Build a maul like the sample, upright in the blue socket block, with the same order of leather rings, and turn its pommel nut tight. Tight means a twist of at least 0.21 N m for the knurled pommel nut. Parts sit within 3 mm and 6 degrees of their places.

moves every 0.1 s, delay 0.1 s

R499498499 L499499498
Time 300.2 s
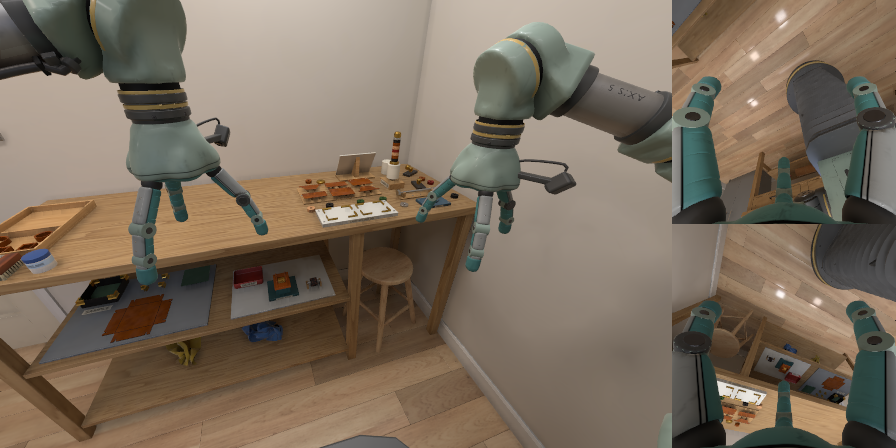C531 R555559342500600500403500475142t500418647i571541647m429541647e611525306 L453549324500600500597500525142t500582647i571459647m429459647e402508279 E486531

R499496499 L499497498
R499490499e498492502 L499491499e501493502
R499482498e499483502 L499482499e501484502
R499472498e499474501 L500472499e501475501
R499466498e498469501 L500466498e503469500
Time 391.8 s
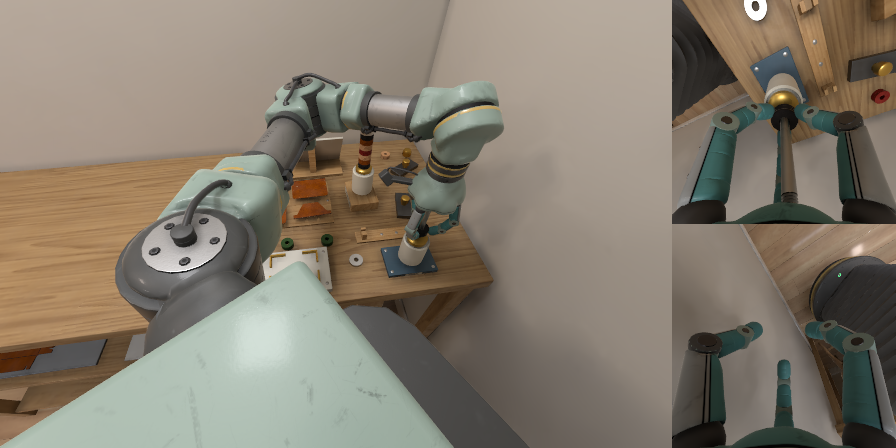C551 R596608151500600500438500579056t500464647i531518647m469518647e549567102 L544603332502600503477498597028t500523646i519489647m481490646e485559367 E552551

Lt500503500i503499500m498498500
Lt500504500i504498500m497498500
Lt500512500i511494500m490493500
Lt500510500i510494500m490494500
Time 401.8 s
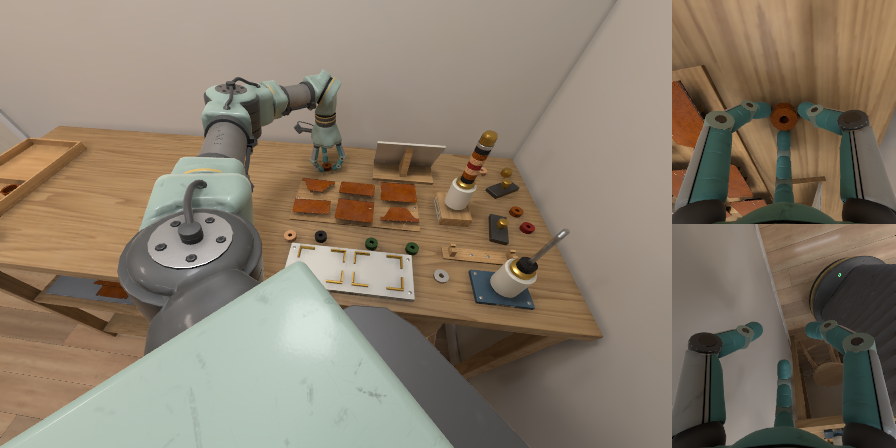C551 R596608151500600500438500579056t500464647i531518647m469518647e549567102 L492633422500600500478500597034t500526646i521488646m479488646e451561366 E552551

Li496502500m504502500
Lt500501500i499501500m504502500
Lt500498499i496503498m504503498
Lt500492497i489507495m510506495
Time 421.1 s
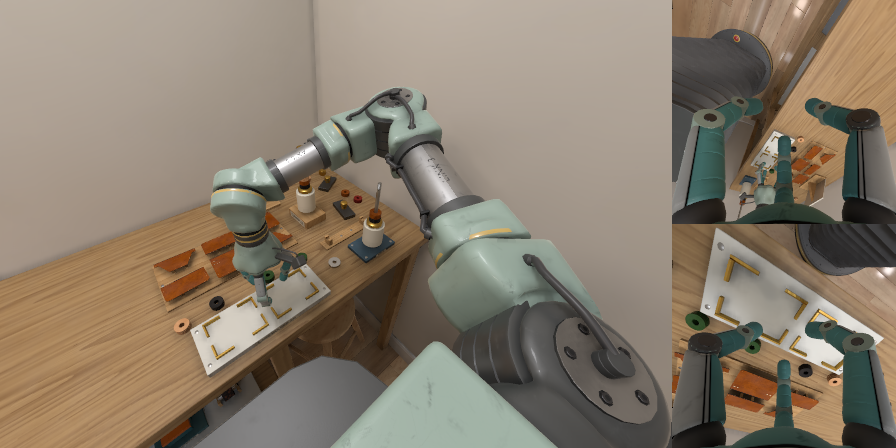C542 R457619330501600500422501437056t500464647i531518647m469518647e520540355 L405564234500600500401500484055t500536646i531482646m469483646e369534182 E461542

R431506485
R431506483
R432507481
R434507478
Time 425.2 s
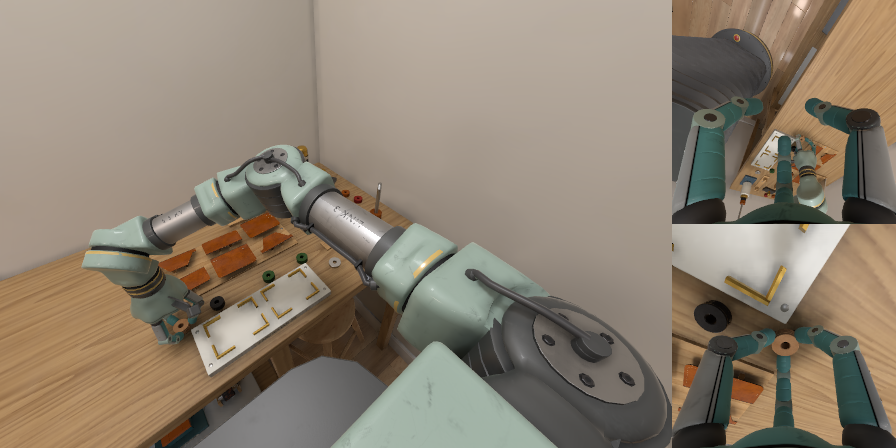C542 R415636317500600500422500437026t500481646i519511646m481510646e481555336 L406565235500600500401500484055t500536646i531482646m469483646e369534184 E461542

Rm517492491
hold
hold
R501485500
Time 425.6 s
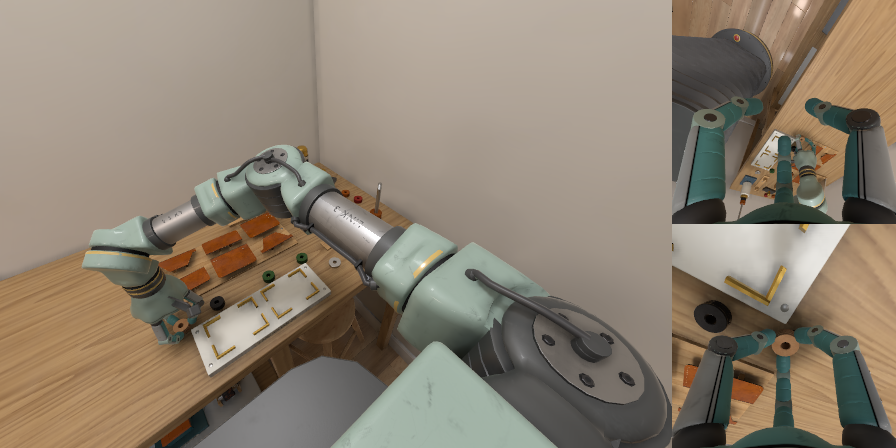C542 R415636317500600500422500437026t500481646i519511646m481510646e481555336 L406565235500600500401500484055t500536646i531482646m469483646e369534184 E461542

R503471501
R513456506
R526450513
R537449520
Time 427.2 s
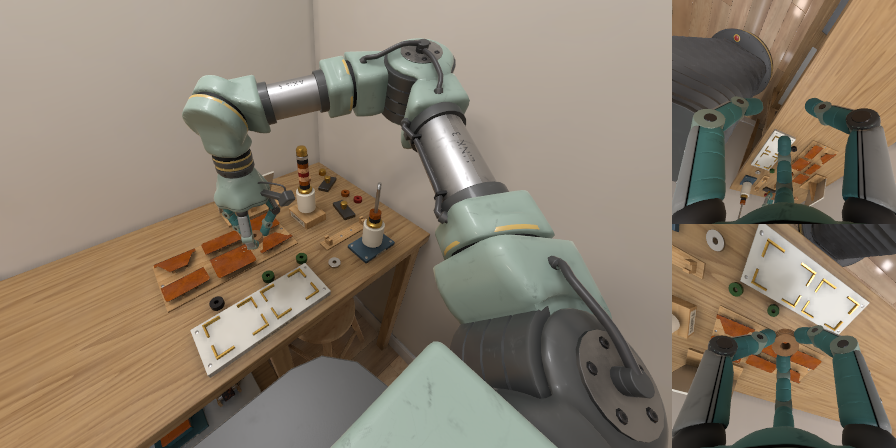C542 R463588345499600500422499437026t500481646i519511646m481510646e537522352 L406564234500600500401500484055t500536646i531482646m469483646e368534183 E461542

R556471531
R557473531
R557474531
R558476531
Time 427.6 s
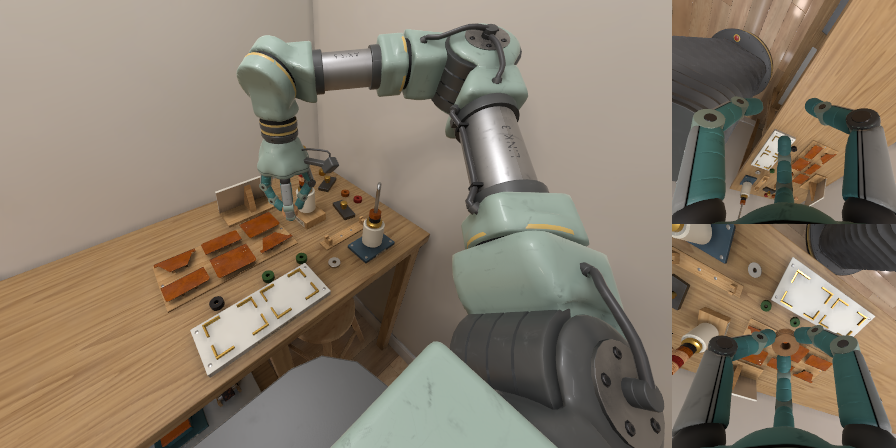C542 R481579355499600500422499437026t500481646i519511646m481511646e555520350 L406564234500600500401500484055t500536646i531482646m469483646e368534183 E461542

R558477531
R559479532
R559481532
R559485533
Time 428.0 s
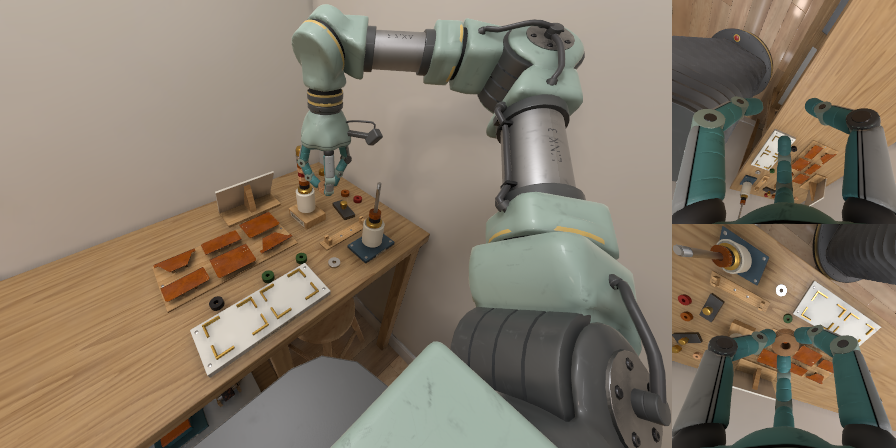C542 R500572366499600500422499437026t500481646i519511646m481511646e570520346 L406564235500600500401500484055t500536646i531482646m469483646e368534183 E461542

R559489532
R554495530
R547500525
R534505518
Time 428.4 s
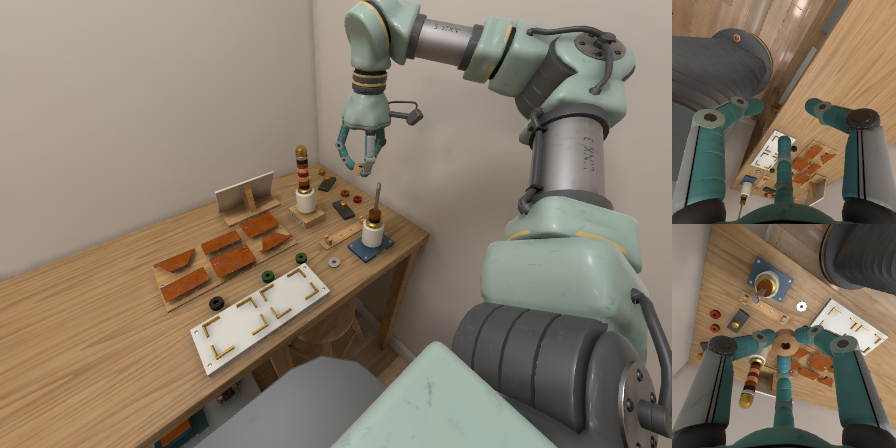C542 R518569377499600500422499437026t500481646i519511646m481511646e580523342 L406564235500600500401500484055t500536646i531482646m469483646e368534183 E461542

R522507511
R512506505
hold
hold
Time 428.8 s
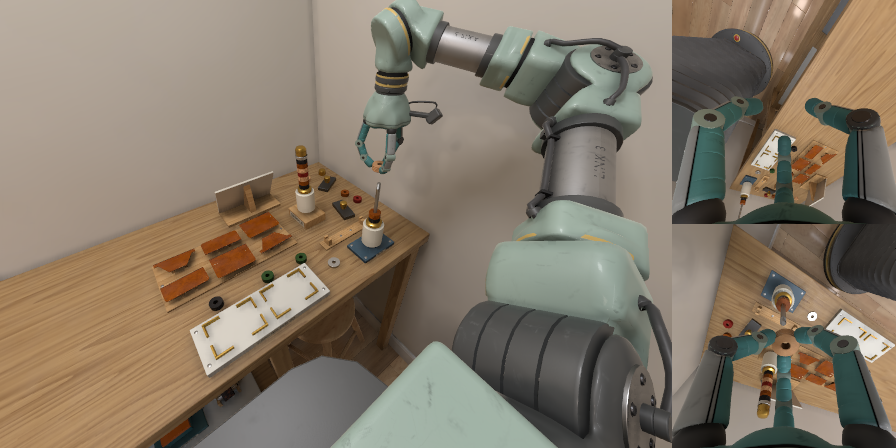C542 R526572381499600500422499437026t500481646i519511646m481511646e583525341 L406564235500600500401500484055t500536646i531482646m469483646e368534183 E461542

hold
Rt500512495i482491491
hold
hold
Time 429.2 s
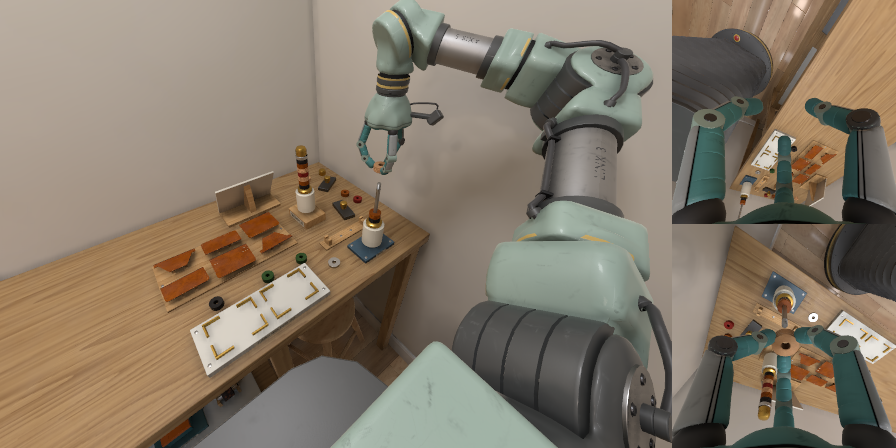C542 R526572381499600500422500437026t500481646i519511646m481511646e584525341 L406564235500600500401500484055t500536646i531482646m469483646e368534183 E461542

hold
R499498498
hold
hold
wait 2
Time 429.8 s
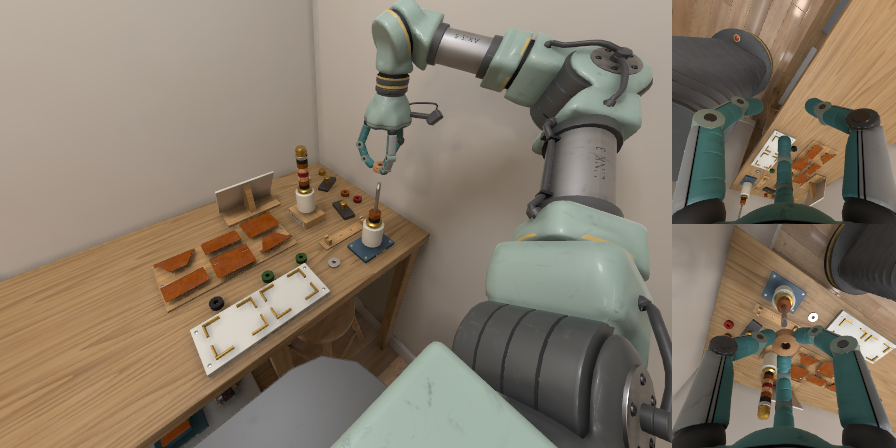C542 R526572381499600500422500437026t500481646i519511646m481511646e583525341 L406564235500600500401500484055t500536646i531482646m469483646e368534183 E461542

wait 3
R501510499
R502520499501500499500
R502525499
R502520499
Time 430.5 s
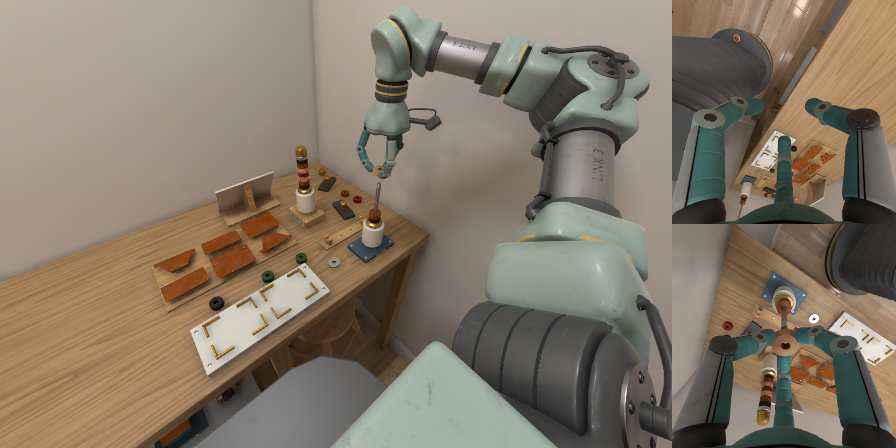C542 R526577381500600500422501437026t500481646i519511646m481511646e584528342 L406564235500600500401500484055t500536646i531482646m469483646e368534183 E461542

R501513499
R501508498
R500506498
R500504498
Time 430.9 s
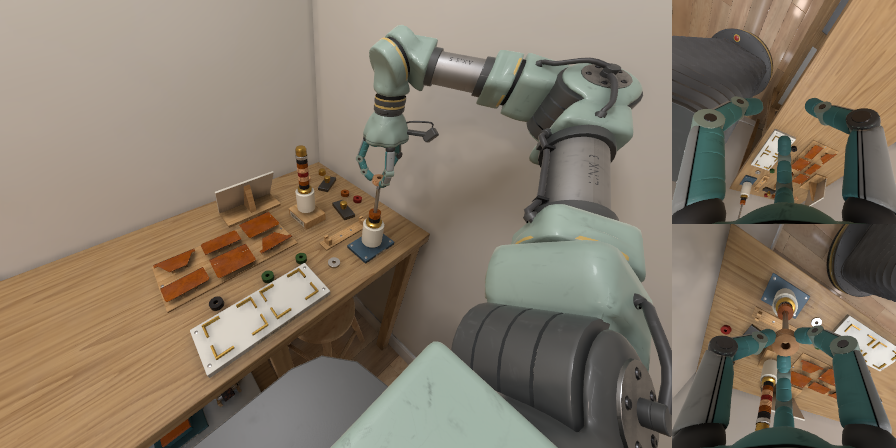C542 R526581381500600501422501437026t500481646i519511646m481511646e585530342 L406564235500600500401500484055t500536646i531482646m469483646e368534183 E461542

hold
R500501499
hold
hold
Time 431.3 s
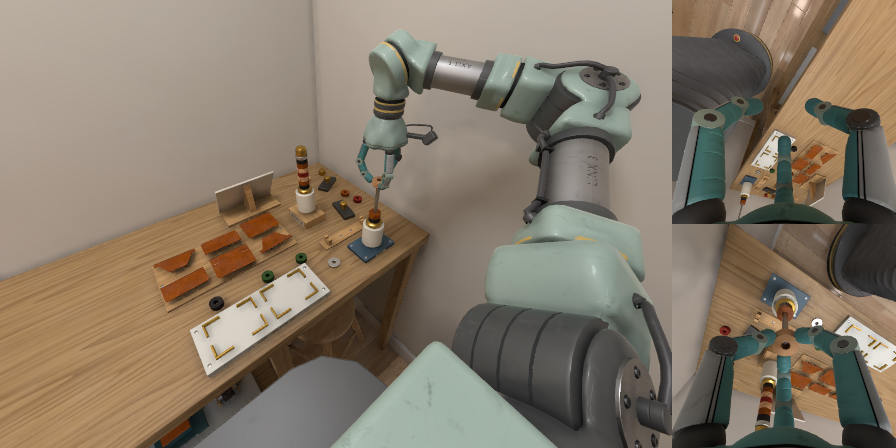C542 R526582381500600501422501437026t500481646i519511646m481511646e585530342 L406564235500600500401500484055t500536646i531482646m469483646e368534183 E461542

hold
R501508498
R501520498
R501535498
R501544499
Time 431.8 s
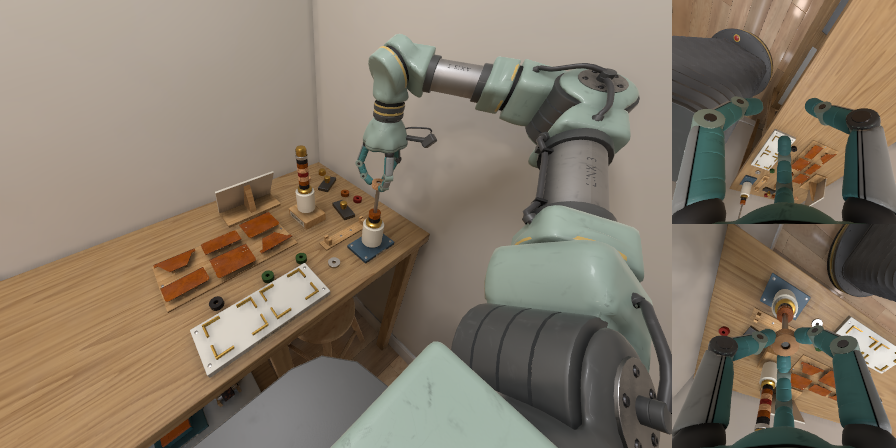C542 R526586381500600501422501437026t500481646i519511646m481511646e586533343 L406564235500600500401500484055t500536646i531482646m469483646e368534183 E461542

R501544499
R500538499500500501500
R500526499
R500516498
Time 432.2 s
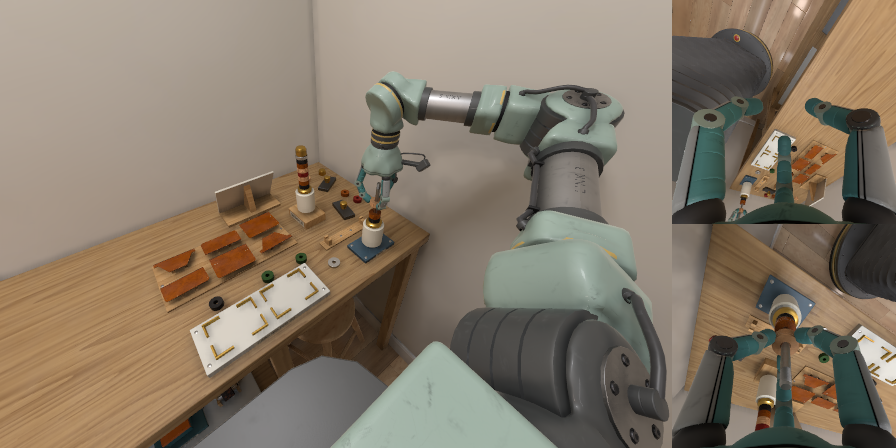C542 R526600381500600501422501437026t500481646i519511646m481511646e586539344 L406564235500600500401500484055t500536646i531482646m469483646e368534183 E461542

hold
hold
R500499499
hold
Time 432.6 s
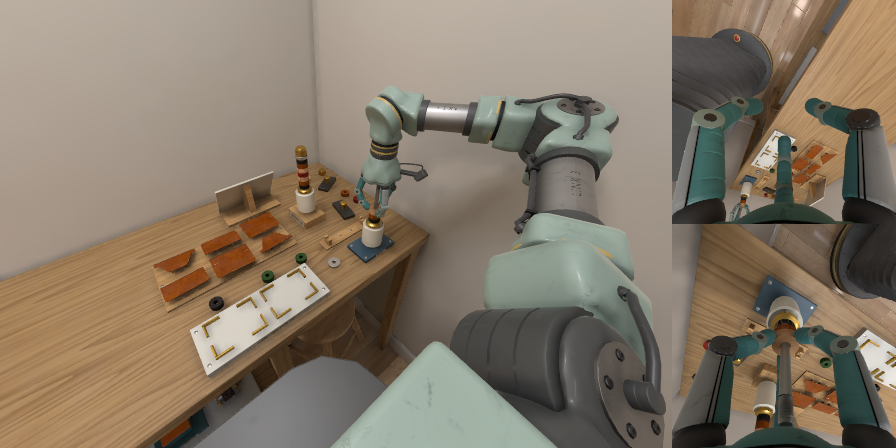C542 R526603381500600501422500437026t500481646i519511646m481511646e587540344 L406564235500600500401500484055t500536646i531482646m469483646e368534183 E461542

hold
Rt500506498i491495496m509496497
Rt500499500i499500500m501500500
Rt500499500i501501500m499501500
Rt500497500i502501500m498501500
Rt500497500i503502500m497502500
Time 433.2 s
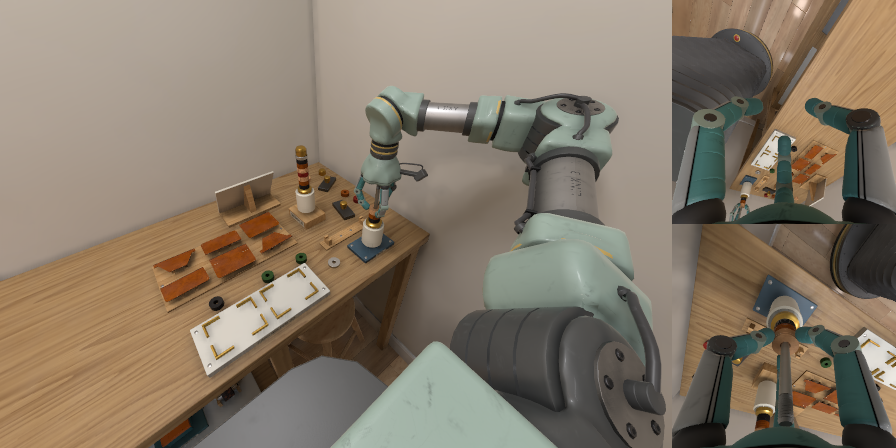C542 R526603381500600501422500437030t500479646i521512646m479512646e587540344 L406564235500600500401500484055t500536646i531482646m469483646e368534183 E461542

Rt500491500i507504500m493504500
Rt500487500i510506500m490506500
Rm492505500
Ri505503500
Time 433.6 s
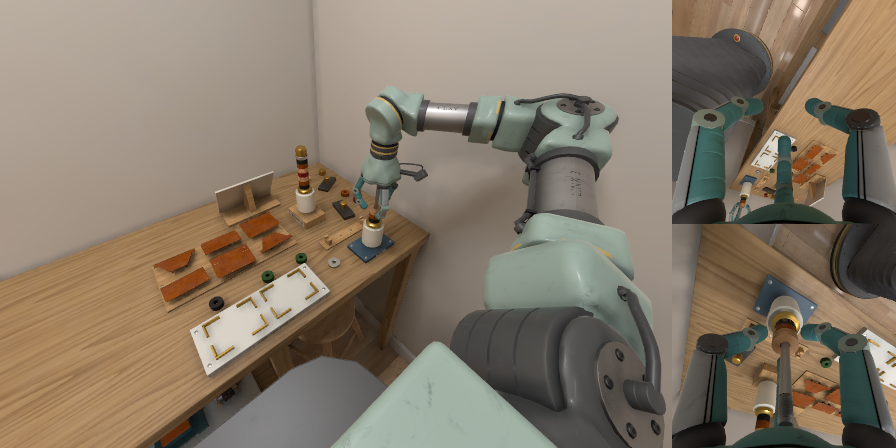C542 R526603381500600501422500437051t500466646i529517646m471516646e587540344 L406564235500600500401500484055t500536646i531482646m469483646e368534183 E461542

hold
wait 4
R501492499
R501480499
R500463499
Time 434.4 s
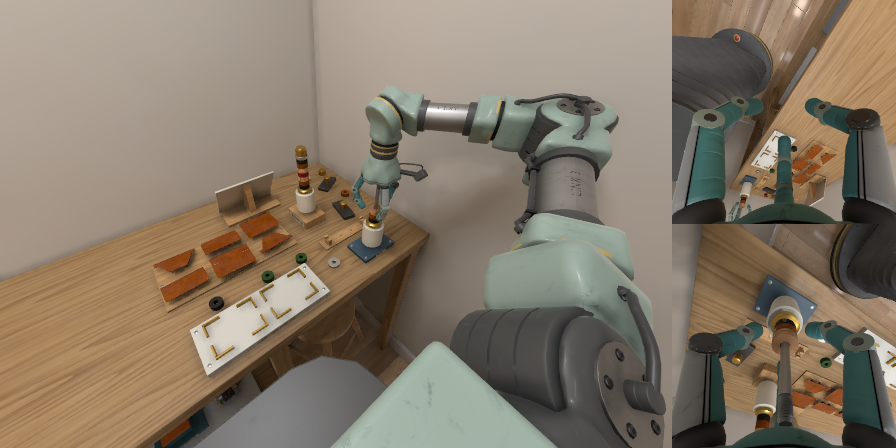C542 R526602381500600501422500437055t500465646i531518646m469518647e587539344 L406564235500600500401500484055t500536646i531482646m469483646e368534183 E461542

R500448499
R499438501
R499435504
R498439515e479465501
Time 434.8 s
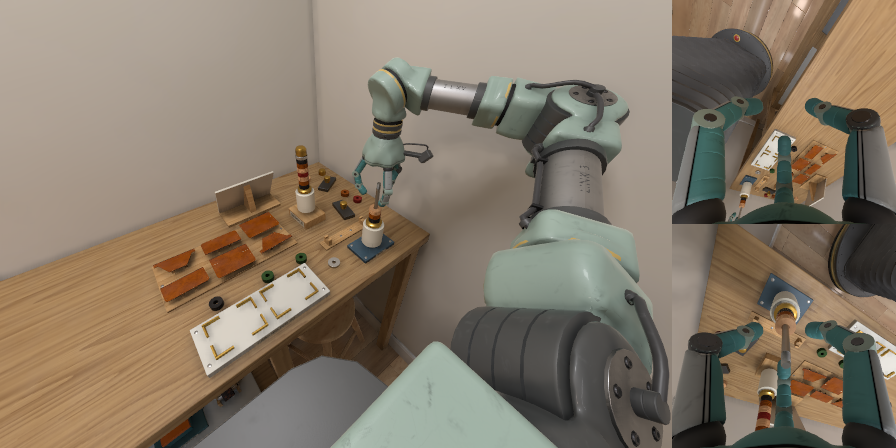C542 R526586381499600501422500437055t500465646i531518646m469518647e585532343 L406564235500600500401500484055t500536646i531482646m469483646e368534183 E461542

R496446529500500499500
R495456544
R493467554e448477514
R493480556e444487517
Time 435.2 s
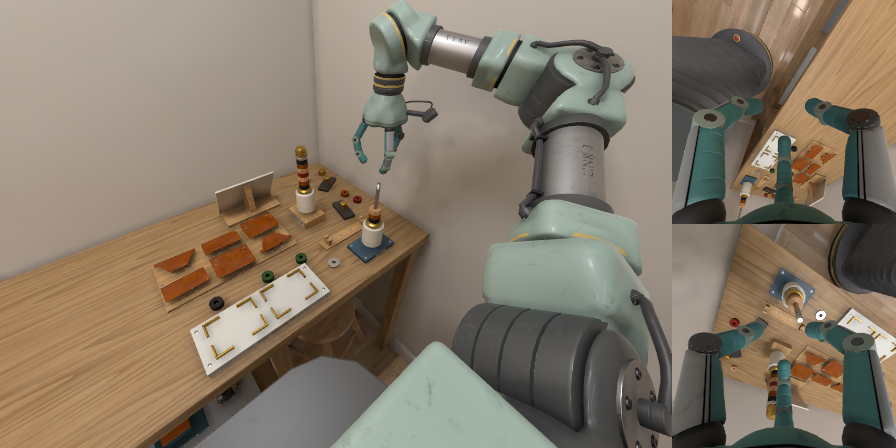C542 R525570391500600500422500437055t500465646i531518646m469518647e574522345 L406564235500600500401500484055t500536646i531482646m469483646e368534184 E461542

R493492552501500499500e443496519
R495501542
R497507530
R499508517
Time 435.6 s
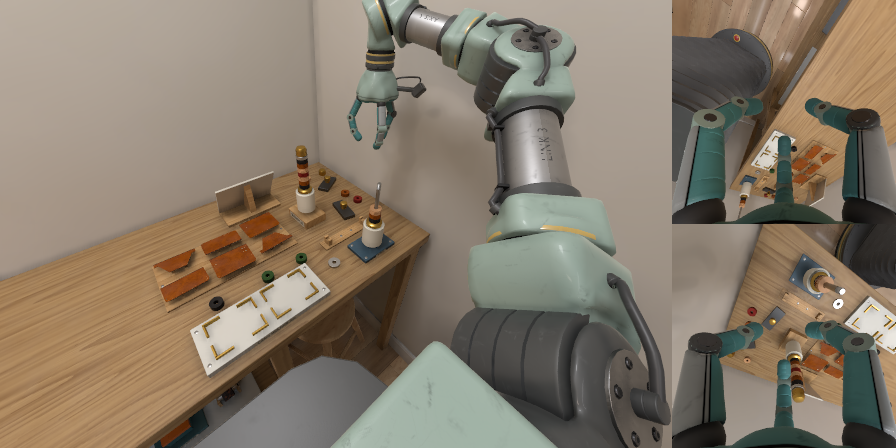C542 R523567408501600500422501437055t500465646i531518646m469518647e559521349 L406564234500600500401500484055t500536646i531482646m469483646e368534183 E461542

hold
hold
hold
hold
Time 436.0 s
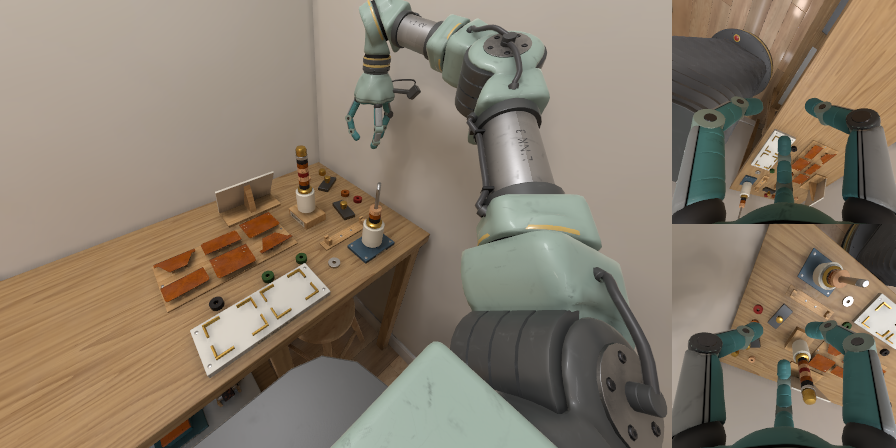C542 R522569411501600501422501437055t500465646i531518646m469518647e557522350 L406564234500600500401500484055t500536646i531482646m469483646e368534183 E461542

R500499499
hold
hold
B501499501
B505491507
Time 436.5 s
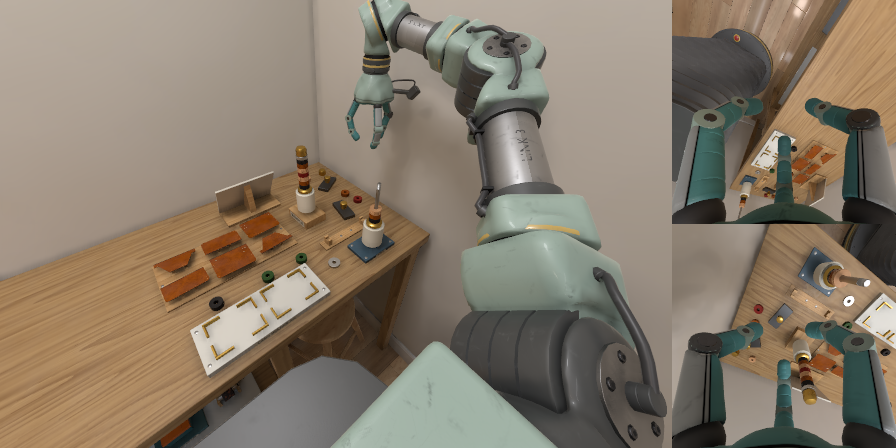C542 R522569411501600501422501437055t500465646i531518646m469518647e557522350 L406564234500600500401500484055t500536646i531482646m469483646e368534183 E461542

B512479517
B520467527
B523462531
B520467526
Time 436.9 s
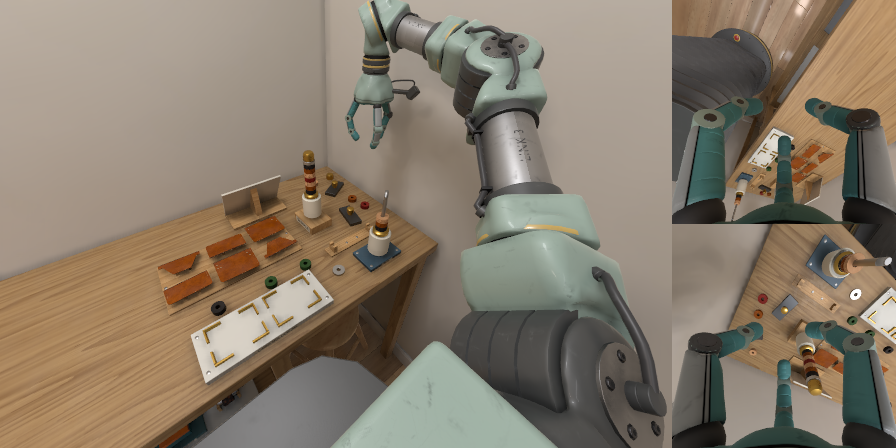C542 R522569412501600501422502437055t500465646i531518646m469518647e556523352 L406565236500600500401500484055t500536646i531482646m469483646e368534186 E461542

B511480515
hold
hold
hold
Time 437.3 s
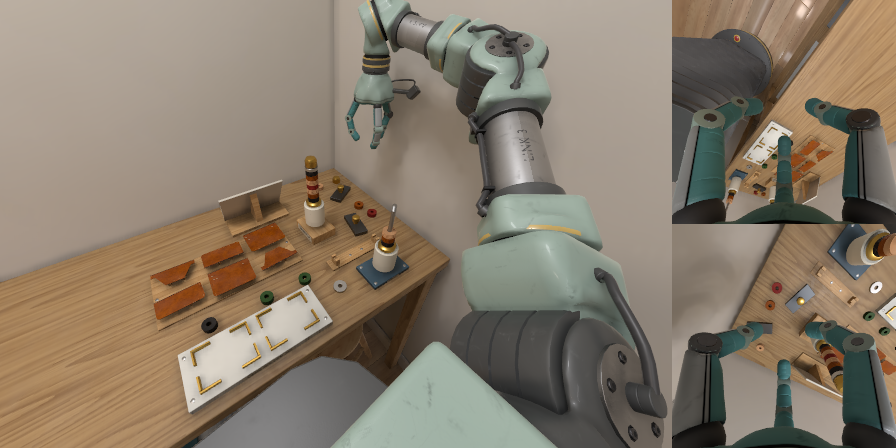C542 R522569410501600501422501437055t500465646i531518646m469518647e557521348 L406564233500600499401500484055t500536646i531482646m469483646e368534179 E461542

hold
hold
hold
hold
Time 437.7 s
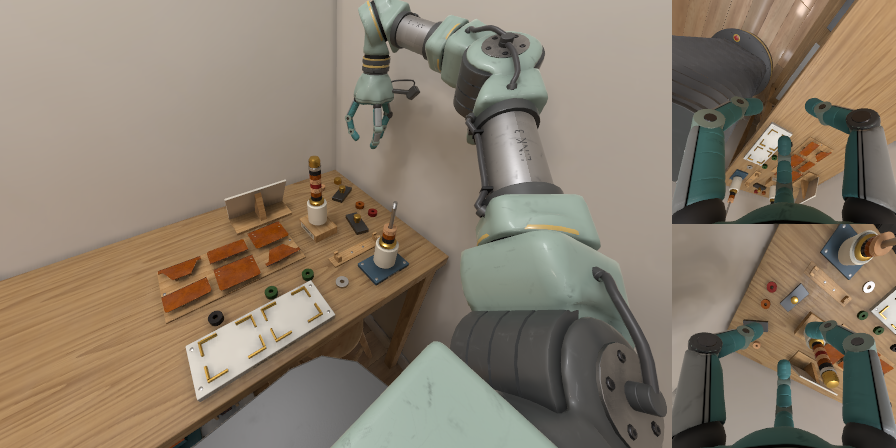C542 R522569411501600501422501437055t500465646i531518646m469518647e556522350 L406565235500600500401500484055t500536646i531482646m469483646e368534183 E461542

hold
hold
hold
hold
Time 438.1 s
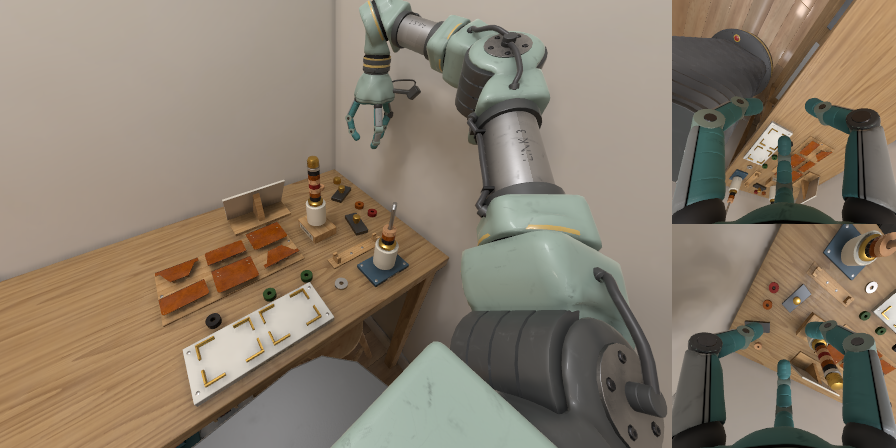C542 R522569411501600501422501437055t500465646i531518646m469518647e557522350 L406564234500600500401500484055t500536646i531482646m469483646e368534183 E461542

hold
R504509502500505500500
R507519504500510500500
R510533505500516500500
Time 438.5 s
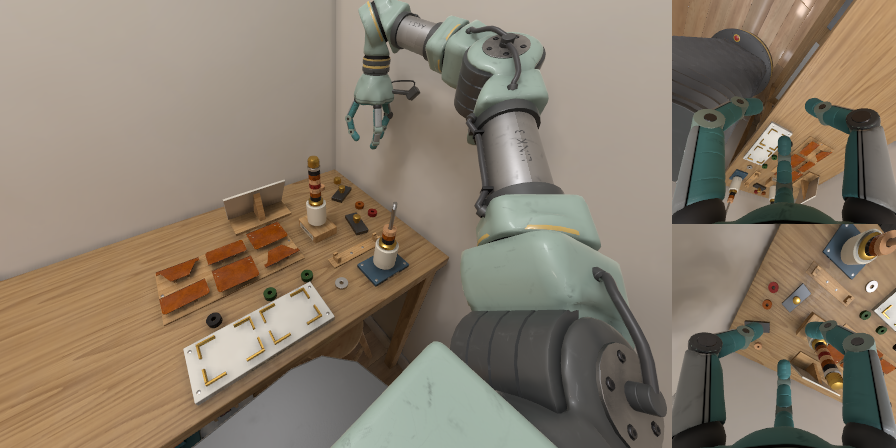C542 R523571412501600501420501440055t500465646i531518646m469518647e558523350 L406564235500600500401500484055t500536646i531482646m469483646e368534183 E461542

R510543505500520500500
R510549505501523501500
R509552505501524501500
R509553505501524501500
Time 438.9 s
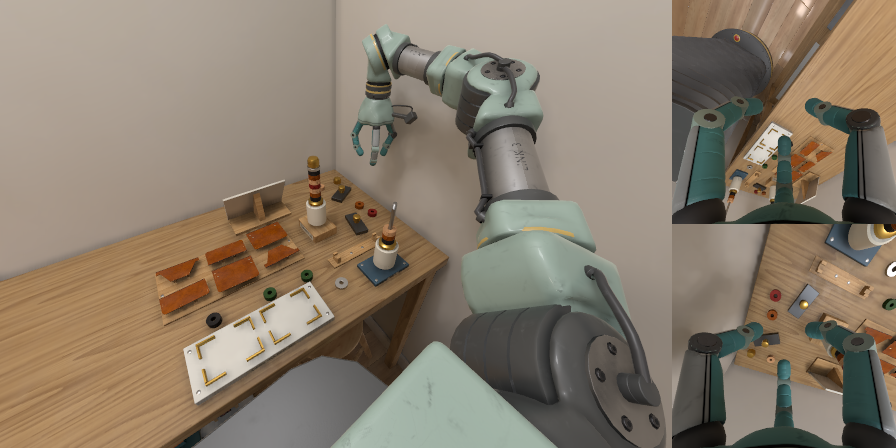C542 R526587414501600501408501461055t500465646i531518646m469518647e561532353 L406564234500600500401500484055t500536646i531482646m469483646e368534183 E461542

R508553505500524500500
R508554504500525500500
R507553504501525500500
R507554503501525500500
